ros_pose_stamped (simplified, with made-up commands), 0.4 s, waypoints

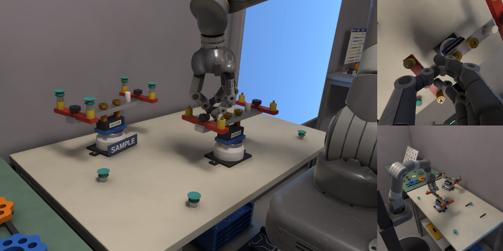R 452 -23 182, 8 -25 -97, -64 -76 14, 11, tips 0 -13 175, 30 -5 173, 0 22 179, -30 -5 173. Base. Camera -74 634 428, 64 -68 -34, -71 -70 6
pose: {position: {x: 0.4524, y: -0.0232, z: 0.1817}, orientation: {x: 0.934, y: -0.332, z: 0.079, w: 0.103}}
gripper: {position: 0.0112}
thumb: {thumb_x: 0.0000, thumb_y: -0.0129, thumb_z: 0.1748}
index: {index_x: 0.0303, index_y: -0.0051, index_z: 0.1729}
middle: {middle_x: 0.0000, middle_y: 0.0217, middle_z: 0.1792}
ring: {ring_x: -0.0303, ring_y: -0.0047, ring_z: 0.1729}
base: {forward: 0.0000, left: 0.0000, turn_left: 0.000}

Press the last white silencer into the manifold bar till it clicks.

pose: {position: {x: 0.4509, y: -0.0263, z: 0.1826}, orientation: {x: 0.934, y: -0.333, z: 0.081, w: 0.102}}
gripper: {position: 0.0000}
thumb: {thumb_x: 0.0000, thumb_y: 0.0011, thumb_z: 0.1698}
index: {index_x: 0.0303, index_y: -0.0047, index_z: 0.1730}
middle: {middle_x: 0.0000, middle_y: -0.0073, middle_z: 0.1672}
ring: {ring_x: -0.0303, ring_y: -0.0044, ring_z: 0.1729}
base: {forward: -0.0001, left: 0.0000, turn_left: 0.000}
